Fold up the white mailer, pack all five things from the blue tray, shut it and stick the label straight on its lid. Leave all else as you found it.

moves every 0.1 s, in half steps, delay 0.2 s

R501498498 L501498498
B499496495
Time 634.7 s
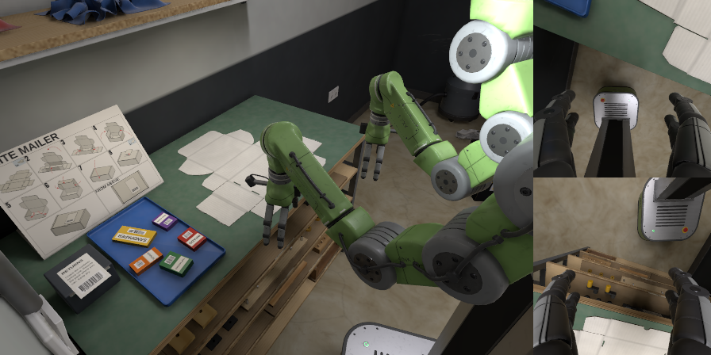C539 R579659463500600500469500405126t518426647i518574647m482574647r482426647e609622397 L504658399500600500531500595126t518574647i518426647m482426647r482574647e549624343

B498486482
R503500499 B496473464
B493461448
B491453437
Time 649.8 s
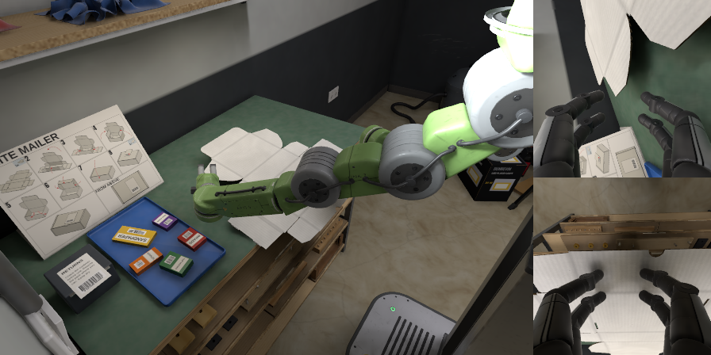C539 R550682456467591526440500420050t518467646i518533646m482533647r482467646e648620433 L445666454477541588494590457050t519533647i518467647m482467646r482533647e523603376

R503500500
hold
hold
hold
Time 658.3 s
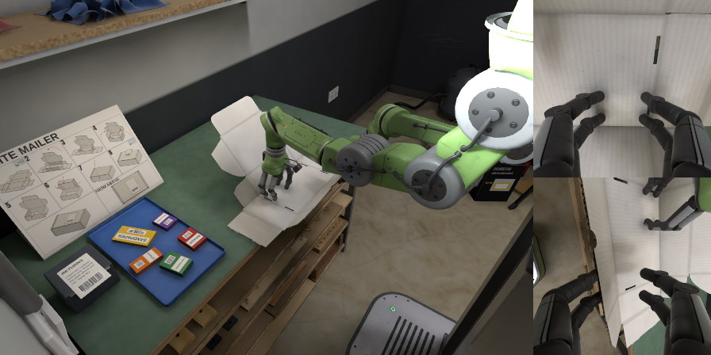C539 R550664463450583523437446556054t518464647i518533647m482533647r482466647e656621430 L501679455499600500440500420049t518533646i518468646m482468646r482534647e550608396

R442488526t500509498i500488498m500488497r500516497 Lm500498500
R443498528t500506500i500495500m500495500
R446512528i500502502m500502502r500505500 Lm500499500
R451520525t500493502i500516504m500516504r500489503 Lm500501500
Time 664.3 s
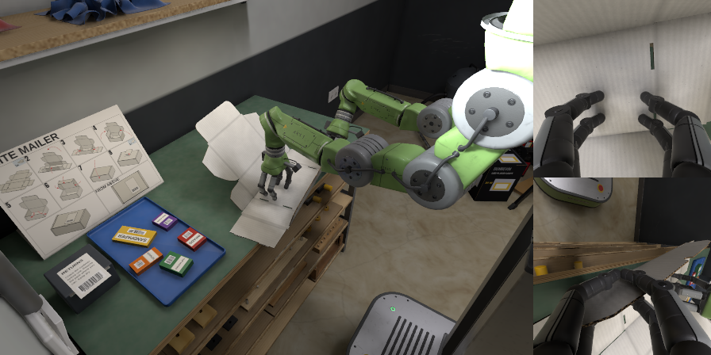C539 R546673487463579451458439433000t518492646i518505646m482505646r482492646e621619460 L501679456500600501440501420050t519533647i518467646m482467646r482533646e550608396

R489508436498500497500
R505514436498500497500 Lt500501500
R510514457
R506504481
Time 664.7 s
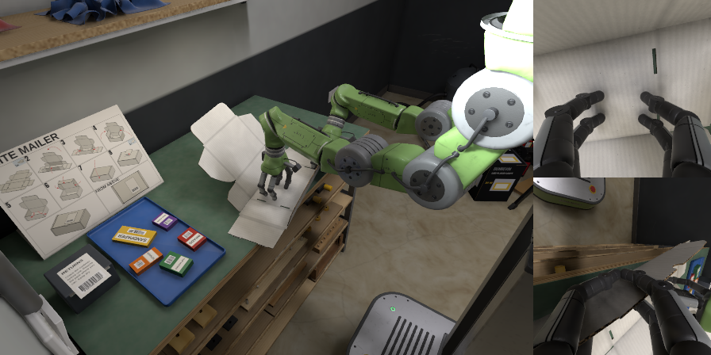C539 R540674476465579450456439435000t518492646i518505646m482505646r482492646e619619457 L501679456500600501440501420049t519533647i518467646m482467646r482533646e550608396

R498480504
R493456520500500500500
R488426534501500502500t500499499i500501499m500500499r500500499
R491410534504500502500t500493500i500509500m500508500r500493500
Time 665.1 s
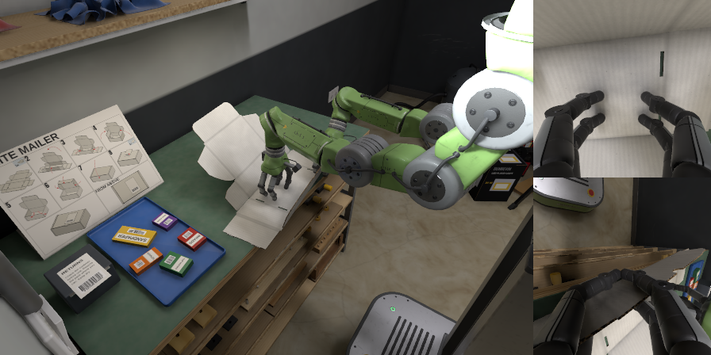C539 R540673474465579450455439435000t518492646i518505646m482505646r482492646e621620454 L501679456500600501440501420050t519533647i518467646m482467646r482533646e550608396

R510428507520500493500t500488500i500515501m500514500r500488501
R533460470538502481500i500514501m500513501 Lt500499500
R551480444549502475500i500508501
R560486437551502474500t500499500r500498500 Lr500500501
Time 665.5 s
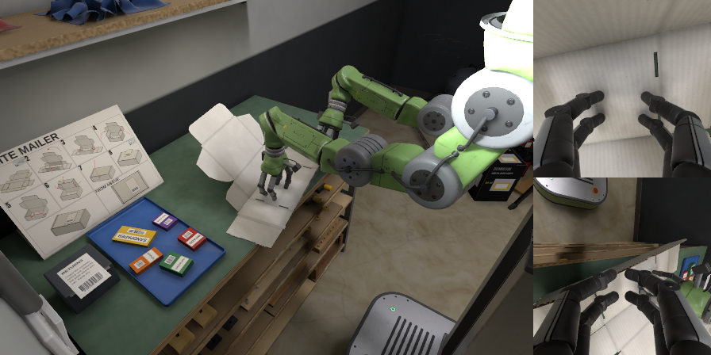C539 R541659478467584457453446430015t518483646i518515646m482514646r482485646e619614456 L501679456500600501440501420050t519533647i518467646m482467646r482533646e550608396

R571494428543502475500m500501500e562512433
R579506422537502477500t500501500e571512438
R567538439527502482500i500499500m500499500e563522457 Lr500501500e498498501
R541568464516502488500
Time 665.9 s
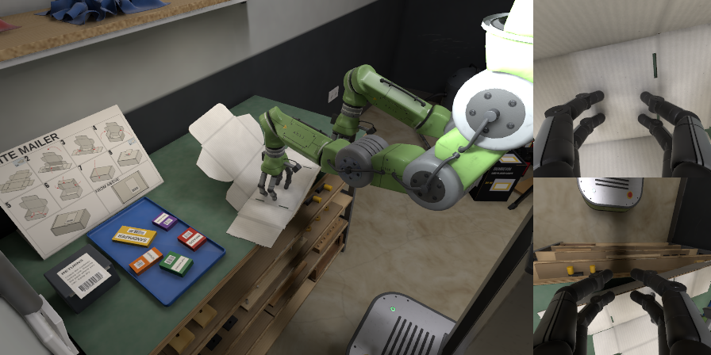C539 R554657466482598489445480419023t518480646i518520647m482519647r482481646e630616441 L501679455500600501440501420050t519533647i518467646m482467646r482532647e550608396

R504562495t500501500r500501500
R472530516m500499500
R456506528i500499500
R459494529t500497501i500503500m500503500r500497500
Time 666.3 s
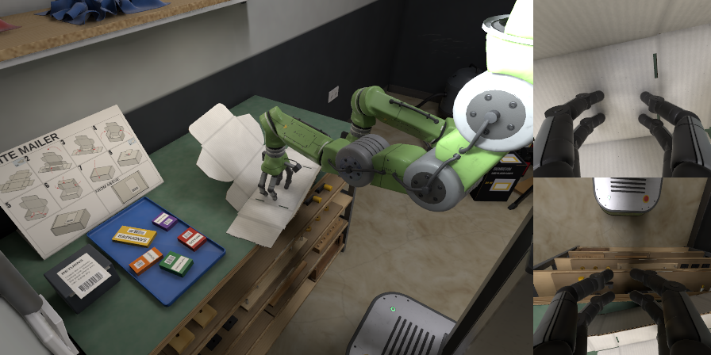C539 R559667461489599499443493418021t518481646i518519647m482519647r482481646e638620435 L501679456500600501440501420050t519533647i518467646m482467646r482533647e550608396

R492460526500498503500t500493501i500507500m500507500r500493500
R528424524495498506500
R535422556480498517500t500496500
R519446601466496528500
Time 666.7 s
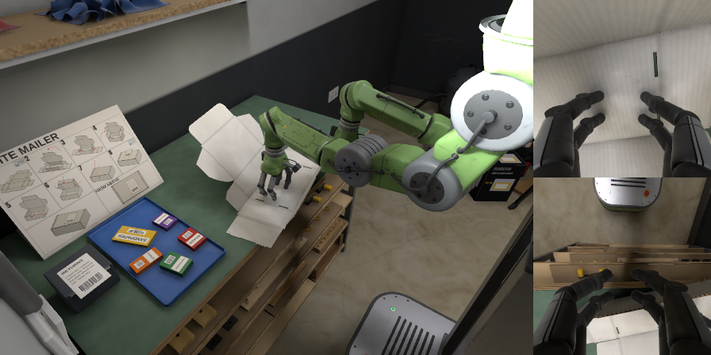C539 R554663467488599498444492417029t518477647i518522647m482522647r482478646e631619439 L501679456500600501440501420050t519533647i518467646m482467646r482533646e550608396

R505462629458494537500
R496470634459492539500
R471488617477484540500
R438508594500476540500
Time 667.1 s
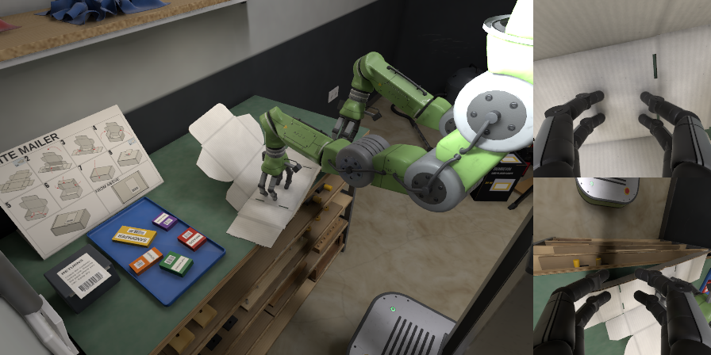C539 R557651486468591474452461422035t518475647i518525647m482525647r482475646e629614447 L501679456500600501440501420050t519533647i518467646m482467646r482533647e550608396

R418522577515472539500
R413526574519470538500
R414532572518474537500
R418540567515478534500
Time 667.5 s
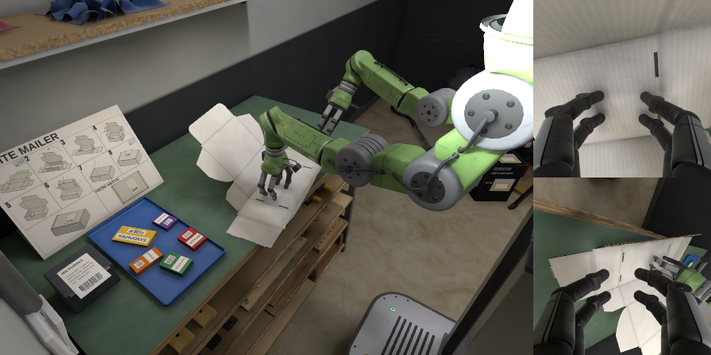C539 R544653507451579464480449416035t518475647i518525647m482525647r482475646e621613465 L501679456499600501440500420050t519533647i518467646m482467646r482533647e550608396

R425562557513486523500
R436582538508494511500
R448568504
R458536471 Lr500499500
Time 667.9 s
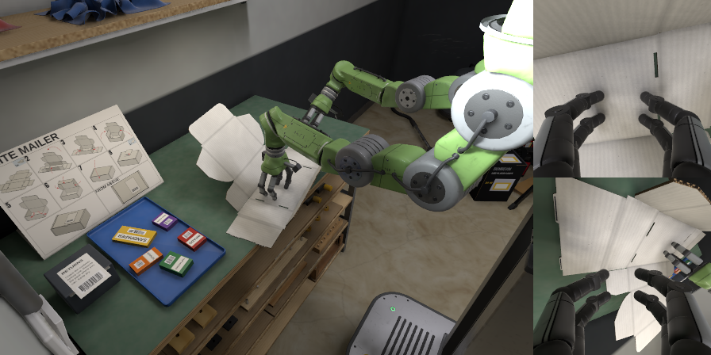C539 R528663520442571461502453412035t518475647i518525647m482525647r482475646e610609481 L501679456499600501440500420049t519533647i518467646m482467646r482533647e550608395

R477506450507500500500
R498488444510496503500
R523478445510496503500
R540474447507496502500
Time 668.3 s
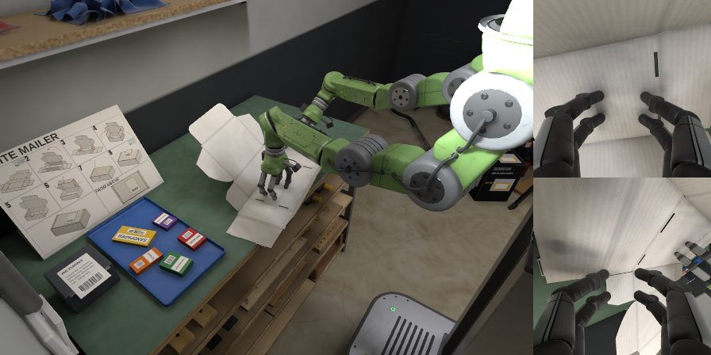C539 R521669516441572462504456410035t518475647i518526647m482525647r482475646e605608482 L501679456499600501440500420050t519533647i518467646m482467646r482533646e550608395

R545478441503498500500
R536482435499502498500
R514486429496510495500
R488486431492514493500
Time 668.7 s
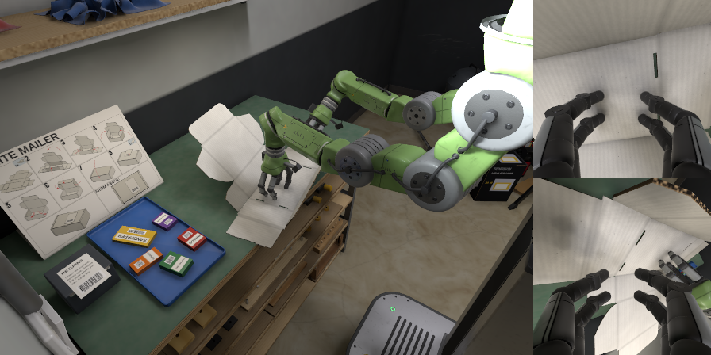C539 R528665505441573465505460408035t518475647i518526647m482525647r482475646e614617469 L501679456500600501440500420050t519533647i518467646m482467646r482533646e550608395

R463490438492518489500 Lr500500501
R446494448494522485500
R436506455498522484500
R433518465502520486500 Lr500501500
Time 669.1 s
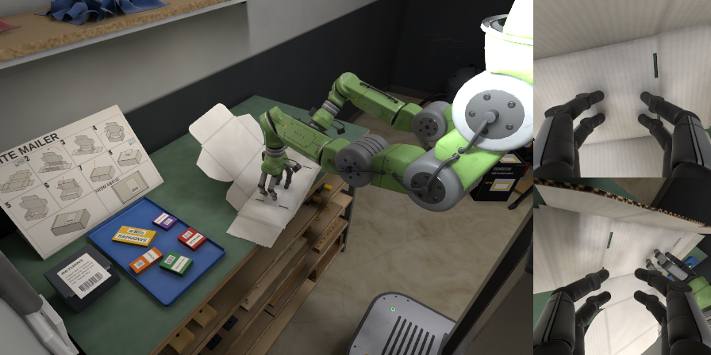C539 R524662493441575469492456410035t518475647i518526647m482525647r482475646e618621459 L501679456500600501440501420050t519533647i518467646m482467646r482532647e550608396

R433528475503518488500
R440534483503516490500
R461526492504512495500
R488510497 Lr500502500
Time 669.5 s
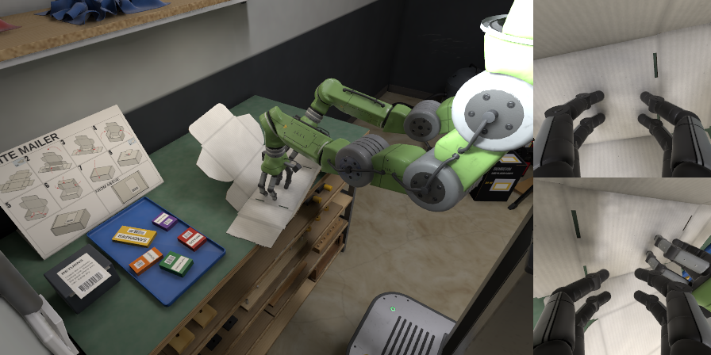C539 R511667487446581477475458413035t518475647i518526647m482525647r482475646e610619457 L501679456499600501440500420050t519533647i518467646m482467646r482532647e550608396

R519488498502496503500
R541474494500488507500
R556466491502484509500
R565462486502482509500
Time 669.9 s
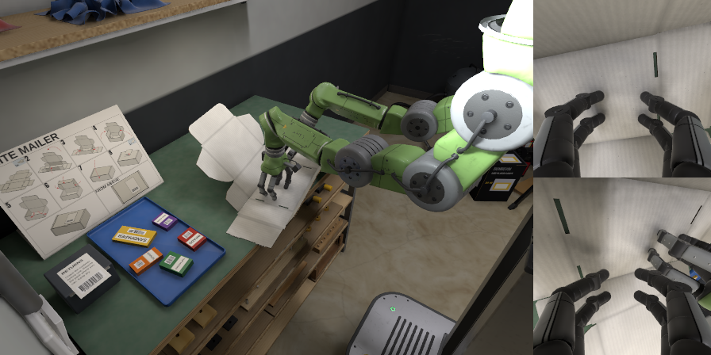C539 R509668486446581479474460412035t518475647i518526647m482525647r482475646e607619457 L501679456500600501440501420050t519533647i518467646m482467646r482532646e550608396

R573456477503480510500
R577454472501478512500
R556468478502484509500
hold
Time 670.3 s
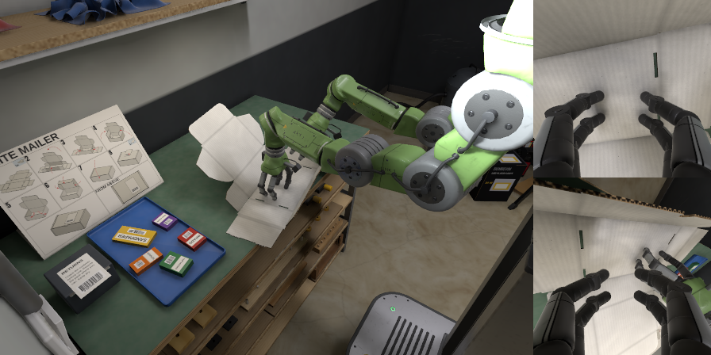C539 R523659482443578474487460409035t518475647i518526647m482525647r482475646e618622453 L501679456500600501440501420050t519533647i518467646m482467646r482533646e550608396

R503498498 Lr500501501
hold
R501498504500500497500 Lr500500501
R505494539506508488500
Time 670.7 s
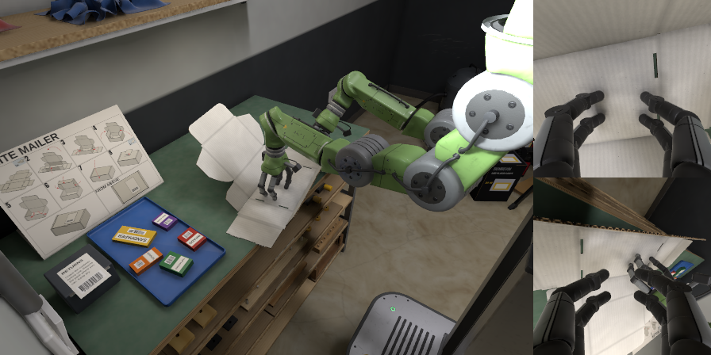C539 R528657481442576471493460408035t518475647i518526647m482525647r482475646e623623450 L501679456500600501440501420050t519533647i518467646m482467646r482534647e550608396

R509490581513518478500 Lr500499500
R509490608518522471500 Lr500500499
R507492612521524472500
R494498608521522479500
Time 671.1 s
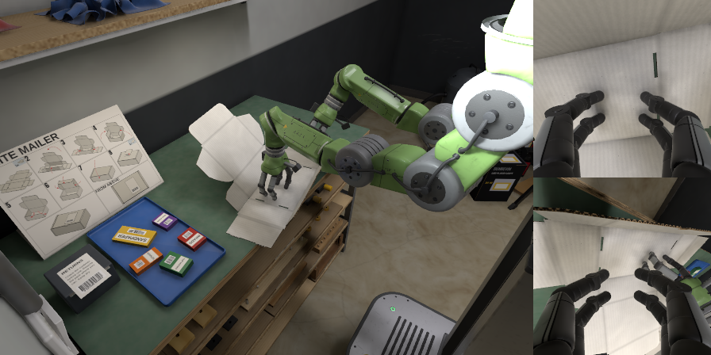C539 R529656492449583480482467407035t518475647i518526647m482525647r482475646e620620454 L501678456499600501440500420050t519533647i518467646m482467646r482533647e550608396

R478508600524520489500
R457520593526516501500 Lr500499500
R443530583527512509500 Lt500501500
R435536580529512515500
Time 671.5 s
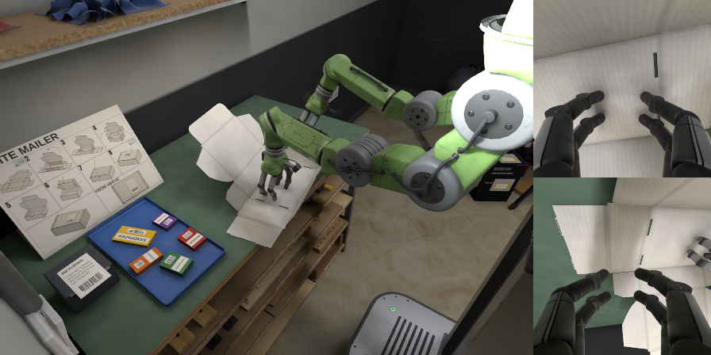C539 R526657515458591499466483408035t518475647i518526647m482525647r482475646e611614463 L501679456500600501440501420049t519533647i518467646m482467646r482534646e550608396

R434538575530510517500
R451538557524508515500
R471538535516504511500 Li500500501
R490542513 L489492498500490500500
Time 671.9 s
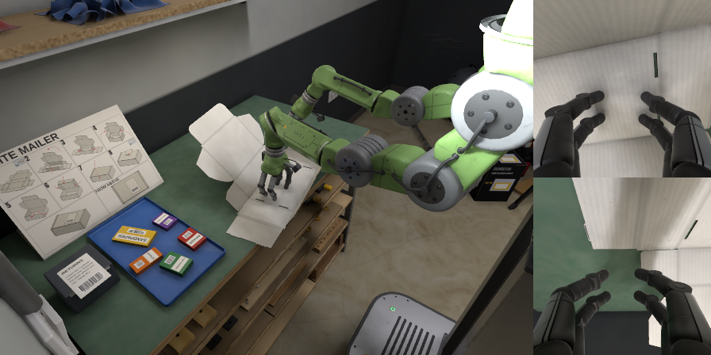C539 R513665532451585518460496408035t518475647i518526647m482525647r482475646e603613469 L501679456500600501440501420050t519533647i518467646m482467646r482533646e550608395

R498542501505502504500 L473486498500480500500r500500501
R502544496 L462488499500474500500
R504540495 L460498497497472500500
R513526490 L473508498497480500500i500500499
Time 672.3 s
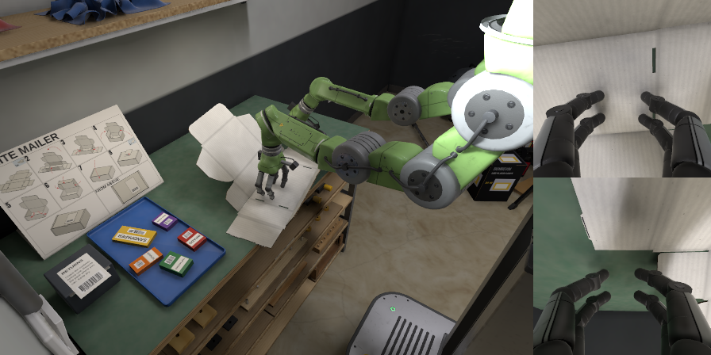C539 R511673535448582523459499409035t518475647i518526647m482525647r482475646e601613470 L497677456500600501448501415050t519533647i518467647m482467646r482533647e549607396

R525510486 L489514498r500500499
R540506483499504498500 L505512496501502502500
R545506483499508498500 L513508498501506502500
R545506486499510498500 L518506497500510500500
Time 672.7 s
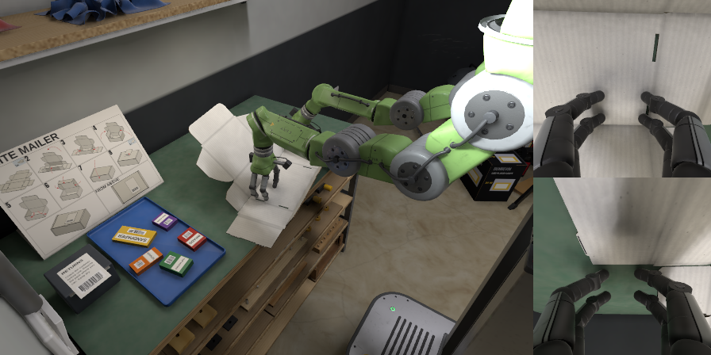C539 R513677533448582524458500409034t518475647i518525647m482525647r482475646e603616468 L492679456500600500458500409050t519533647i518467646m482467646r482533646e544603399

R545506486502510499500i500501500 L518506497500512500500i500499501m500499501
R545506486502510499500 L518506497500512500500t500499500r500500501
R545506486499510498500 L520506497499510498500i500498501
R545506486499510498500 L520506497499510498500m500498501
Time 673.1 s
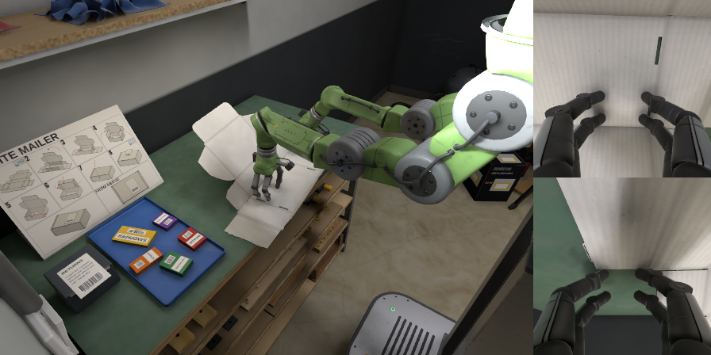C539 R522677531449582527452500412035t518475647i518526646m482525647r482475646e610621463 L495679456499600501452500412049t519534647i518468646m482468646r482533646e546605398

R546506488500510497500 L520508497499510498500
R546506488500510497500 L520508497500512500500i500498501
R545506486500510497500 L520508497499512498500m500498500
R545506486500508500500i500498500 L519508496499510498500r500499500
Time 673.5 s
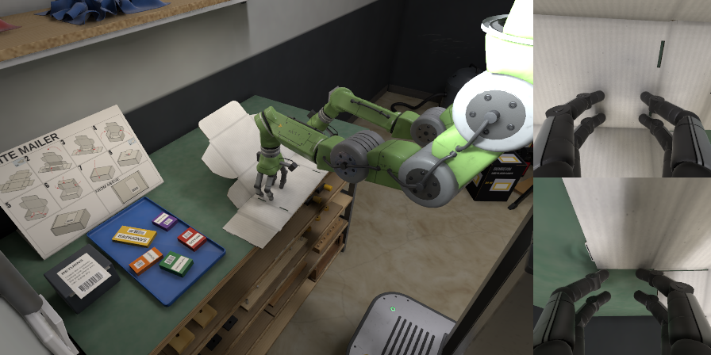C539 R530677529452582531446500416036t518475647i518527646m482525647r482475646e617625458 L498679456499600501446500416049t519533647i518467647m482468647r482533647e548606397

R543502487500508500500t500503500m500498500r500502500 L519508496497510500500m500498500
R530472493498506497500t500506500i500495500m500495500r500505500 L515510496
R515436496494502495500m500495500 L509514496i500498501m500499500
R528432481481496494500t500506500i500495500m500495500r500505500 L506518495i500497501m500499500
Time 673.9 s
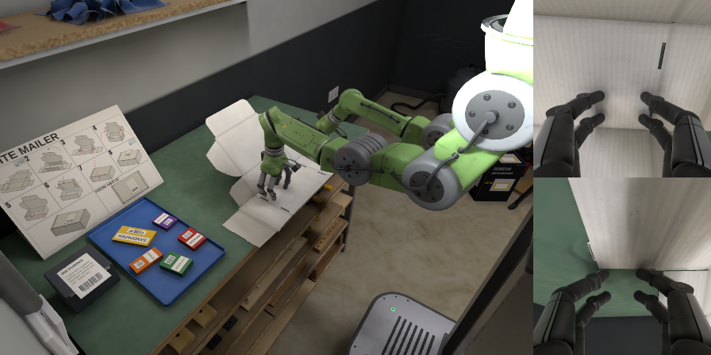C539 R539677526454582533441499420034t518476647i518526647m482524647r482476646e623627453 L501679456499600500440500420049t519533647i518468647m482467647r482533647e550607396

R559456458466490488500t500505500i500495500m500495500r500505500e508488511 L505522494i500496501m500499500e501504502
R578474444456488485500t500505500i500495500m500495500r500505500 Le500508500
R582478443454488485500t500505500i500495500m500495500r500505500 L506522495499502498500
R584480442451488485500t500505500i500495500m500495500r500505500 Lt500501500i500496501
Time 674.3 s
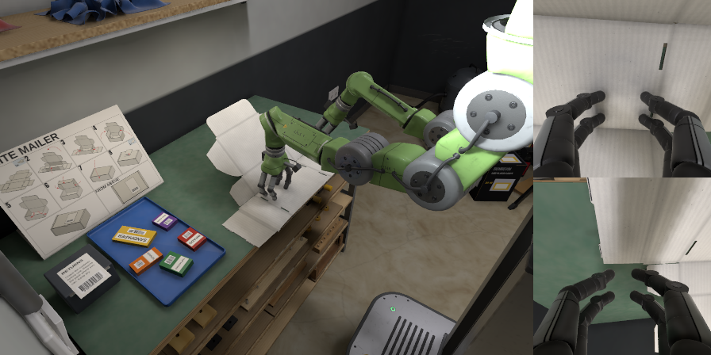C539 R547666520457589518443489418020t518484647i518520647m482518647r482482646e625625453 L501679456499600501440500420048t519533647i518468646m482467646r482533646e550607396

R579482445452486486500t500505500i500495500m500495500r500505500 Li500495501
R553488465467490490500t500505500i500495500m500495500r500505500
R522494486t500505500i500495500m500495500r500505500 Lm500499501
R504498495t500505500i500495500m500495500r500505500 Li500494502
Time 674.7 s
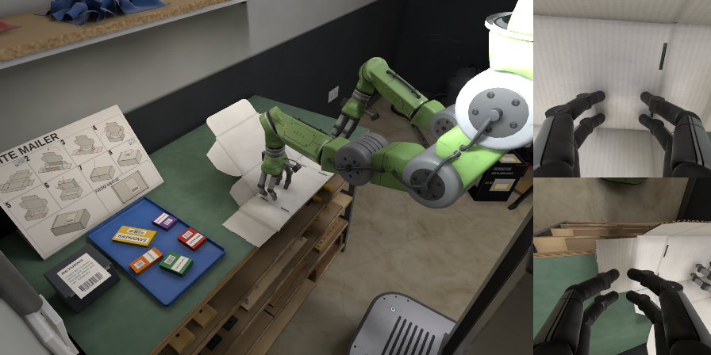C539 R564662508465593486448469421008t518490647i518514647m482513647r482487647e628620455 L501679456499600501440500420048t519533646i518468646m482467646r482533646e550608396

Ri500495500m500494500r500505500
R501502494497500500500i500495500m500495500r500505500
R520508467487500500500i500495500 Li500493502
R544516432477500503500t500504498i500495498m500494497r500505498 Lt499501501m500499501r500498501
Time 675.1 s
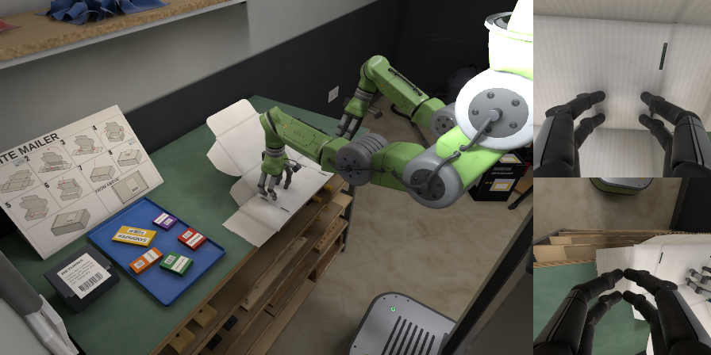C539 R565662507467593483448467421000t518495647i518509647m482507647r482493647e629619455 L501679456499600501440500420048t519533646i518468646m482467646r482534646e550608396

R552522410474500505500t500507497i500492496m500491496r500509496
R546528405476498508500t500504498i500495497m500494497r500505497e545518436 Li500492502
R523546407489498516500t500504498m500494497r500506497 Lm500499501r500498501
R496562415503498523500 Li500492502
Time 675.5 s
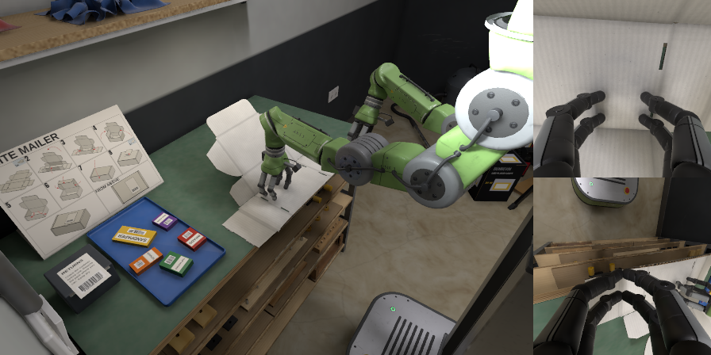C539 R573665493464588470449455427000t518496647i518508647m482506647r482494647e634619448 L501679456499600501440500420048t518533647i518468646m482467647r482533646e550608396

R474554452510498523500i500494498
R457542493508498517500i500495498m500501502 Lt500501500i500491502
R441516525496498505500m500501501r500510496
R441492535484498495500
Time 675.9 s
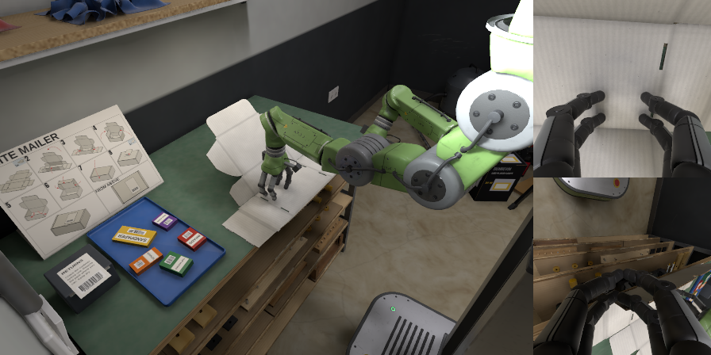C539 R572675480452583471457449426000t518496646i518508647m482501644r482490648e643626434 L501679456499600501440500420049t518533647i518468647m482467647r482533647e550608397

R437482530477498490500r500507497
R432484519476498488500
R429490506480500490500
R428494494487500492500t500503499m500498499
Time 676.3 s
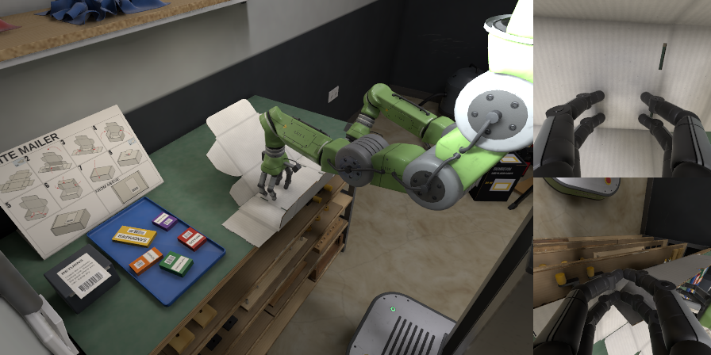C539 R560674485456580460457442431000t518496646i518508647m482504646r482492647e635625446 L501679456499600501440500420050t518533647i518467647m482467647r482533647e550608396

R428496484494500495500t500503498r500506497
R432494479496500495500 Li500491501
R446498465498502497500t500503498i500496498 Lt501500499
R463504451498502497500 Lm500499500
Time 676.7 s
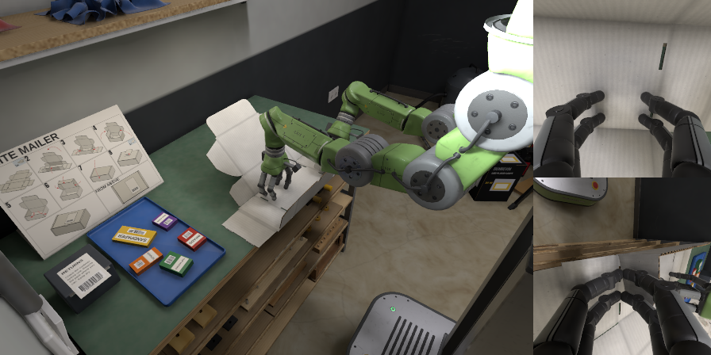C539 R545673483460579453454438436000t518495647i518507646m482504646r482492647e623621456 L501679456499600501440500420050t518533647i518467647m482467647r482533647e550608396

R483512438498502497500i500497498 L506522495
R500516437498500497500
R507514457t500503499 Lt500500501
R502504483
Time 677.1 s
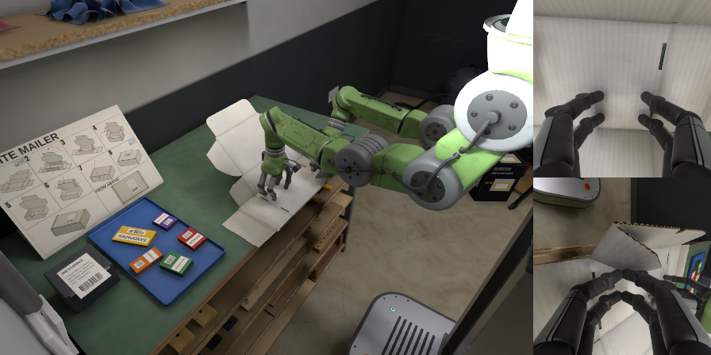C539 R539674473462579452451439438000t518495646i518508646m482505646r482492647e620621454 L501679456499600501440500420050t519533646i518467646m482466647r482533647e550608396

R496480508r500505498 Li500492502
R494456522t500502499m500497499r500504498 Lr500500501
R491428534501500502500t500498499i500500499m500501499r500501498 Lt499500500
R491414537503500500500t500491500i500506500m500509500r500493499 Lm500500501
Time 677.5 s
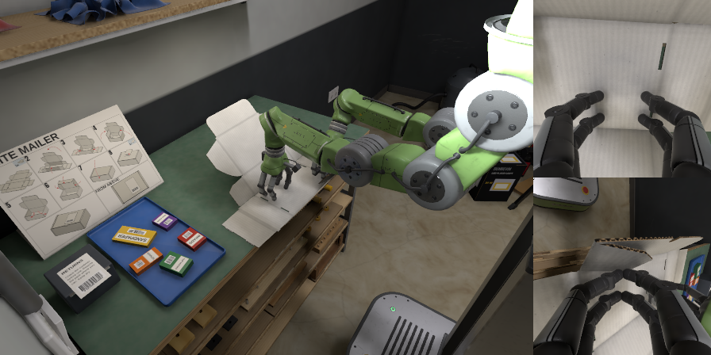C539 R539672470462579451451439438000t518495646i518508646m482505646r482492647e622622451 L501679456499600501440500420051t519533647i518467646m482466647r482532647e550608396

R507430510518500491500t500486500i500511501m500515501r500488500 Lt499499500
R529460473537500479500i500511501 Lm500501500
R546482445547502472500i500507501m500508501
R553488435548502471500r500498500
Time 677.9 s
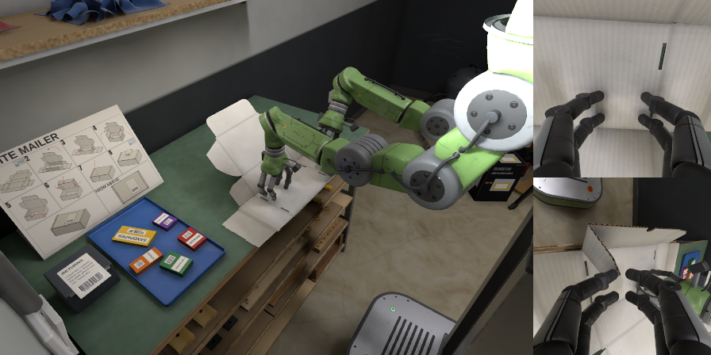C539 R540658475465584459449446433014t518484646i518515646m482515646r482485646e620617454 L501679456500600501440500420050t518533647i518467647m482467647r482533647e550608396

R566498425544502472500
R574508419536502475500t500501500i500499500m500499500e563510445 Le502504499
R562538436526502481500i500499500
R537568462515502486500r500501500 Lt501500499r500501501
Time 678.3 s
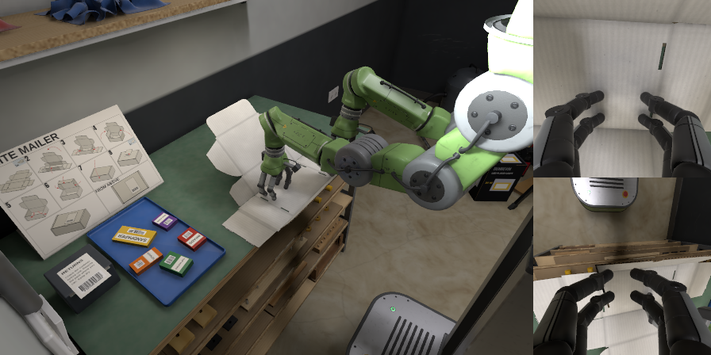C539 R552656462482598490441481422023t518481646i518519647m482520647r482481646e629617440 L501679456500600501440500420050t518533647i518467647m482466647r482533647e550608396

R501562494507500492500m500499500
R473532518 Lm500501500
R457508533r500501500
R459498536t500497500i500503500m500503500r500497500 Lt500500501
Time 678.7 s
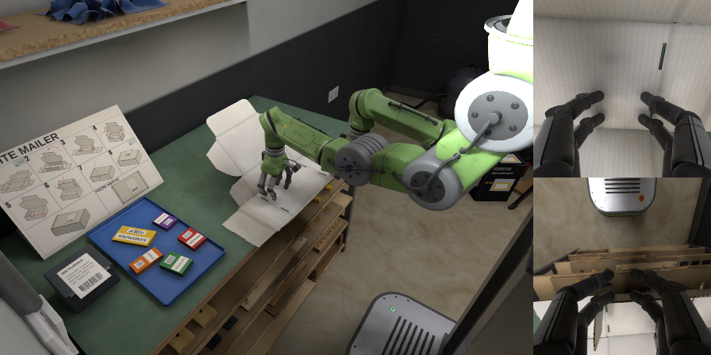C539 R557667456489599500439493421021t518482646i518518647m482518647r482481646e637621435 L501679456499600501440500420050t519533646i518467647m482467647r482533647e550608396

R490462530497500502500t500493500i500507500m500507500r500492500
R527426525493500508500m500507500r500490500
R535424559482498519500r500491500 Li500492502
R522448601469494531500r500495500
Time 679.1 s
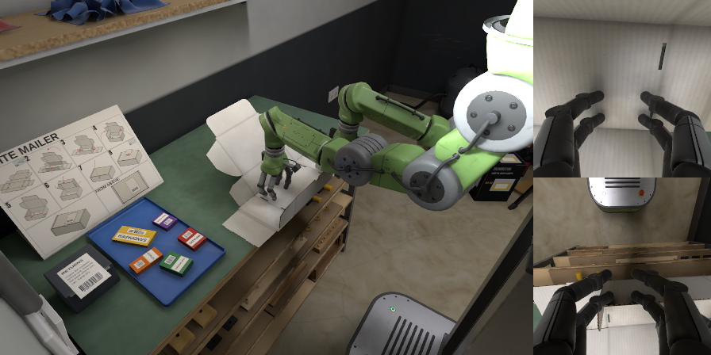C539 R553662462488599498439491421029t518477646i518522647m482522647r482478646e629620438 L501679456500600501440500420050t519533647i518467647m482467647r482533646e550608396

R511466630459494539500r500501500
R504472635460492540500 Lt499500500
R477490618479486538500r500503500 Lr500502501
R442514599501480537500 Lt499501500
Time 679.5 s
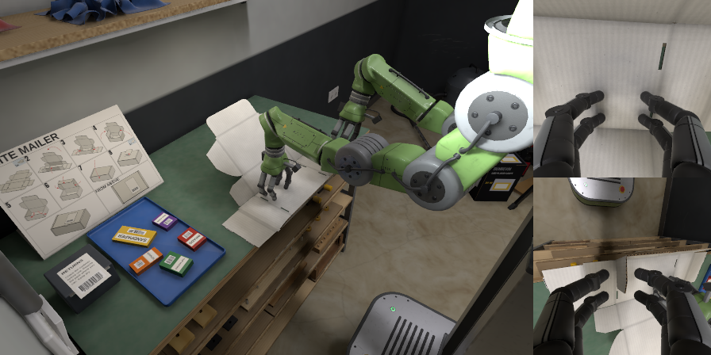C539 R556651482467591475447460425035t518475646i518525647m482526647r482472646e631616445 L501679456500600501440500420050t519533647i518467647m482467647r482533647e549608396

R421530585512478536500
R416532581515478536500 Lm500499500
R418536580515480534500
R420544576516482531500 Lt501500500
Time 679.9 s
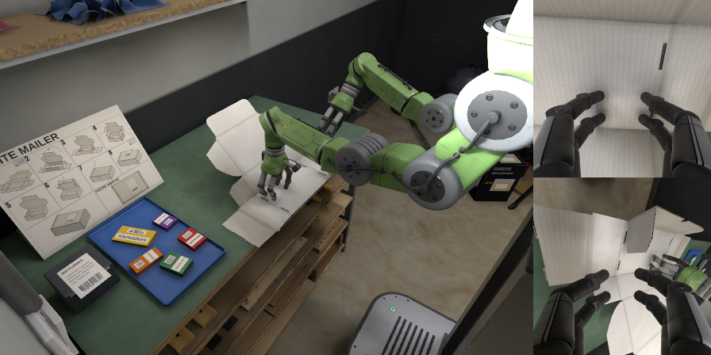C539 R545654503449579466471447420035t518475646i518525647m482526647r482474646e623616461 L501679456500600501440500420050t518533647i518467647m482468647r482533647e550608396

R427564563511488522500
R437582546507496510500
R446570511
R453542481506502501500
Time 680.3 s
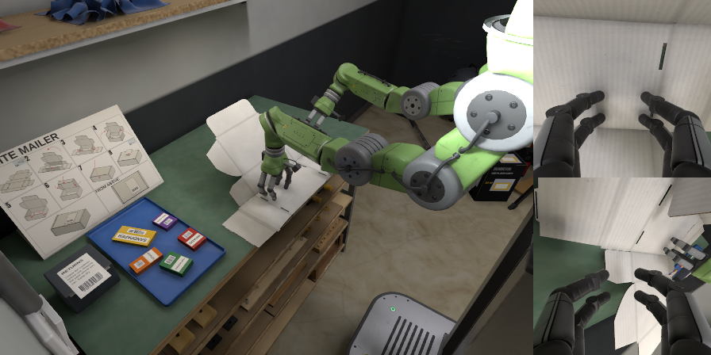C539 R529664518440571464491449414035t518475646i518525647m482526647r482474646e613613477 L501679456500600501440500420050t519533647i518467647m482467647r482533647e550608396

R469512459506500501500
R488492451508496501500
R513476448508496501500 Li500491502
R530470447507496502500
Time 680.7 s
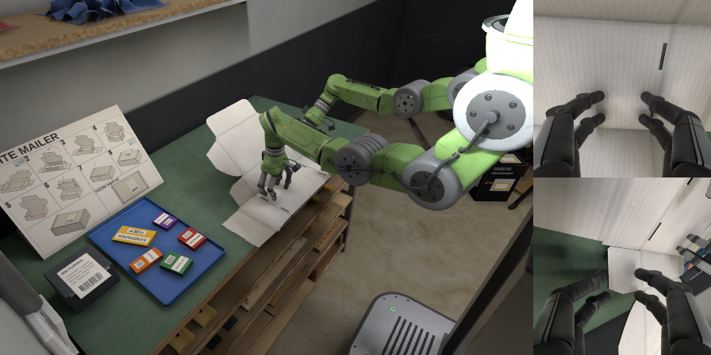C539 R521670515439571466492451413035t518475646i518525647m482526647r482474646e607612479 L501679456500600501440500420050t519533647i518467647m482467647r482533646e550608396

R535470441503498500500t501501501 Lr500501501
R528476434500502497500
R504480432496508495500 Li500490502
R479482436492514493500
